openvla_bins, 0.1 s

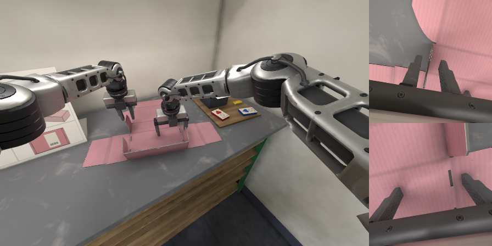R -55 34 599, -3 67 74, 97 -16 19, 108. L -251 -27 599, -3 69 72, 97 -15 19, 32. Base. Head -11 39. Camera 1217, 0 -78 -63

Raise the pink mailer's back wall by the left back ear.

128 128 128 128 128 128 254 128 128 128 128 128 128 0 128 128 128 128 128
